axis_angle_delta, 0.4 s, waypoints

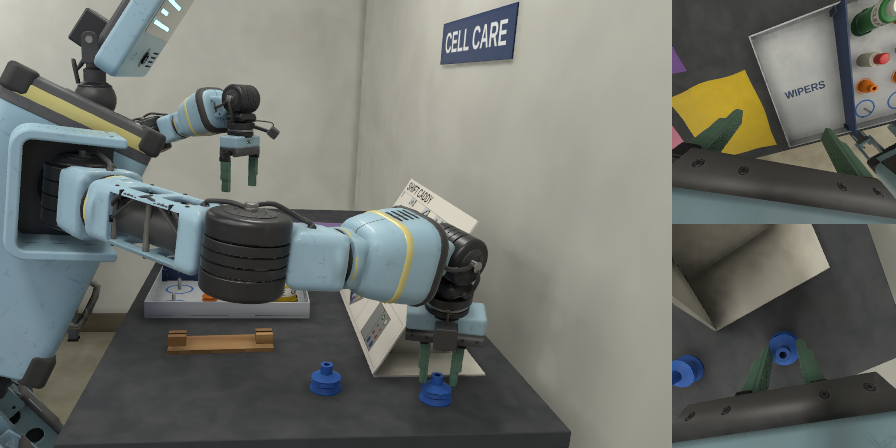R 535 -495 40, 12 18 -98, 83 -56 0, 34. L 469 268 207, 0 -1 -100, -77 -64 1, 110. Base. Camera -8 -1172 462, 45 86 -22, 89 -45 5

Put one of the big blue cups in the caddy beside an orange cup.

right position: 0.0 0.0 0.0; rotation: -0.66 -0.74 0.10 0.1; gripper: 2.6
left position: 0.0 0.0 0.0
base: 0.0 0.0 0.0
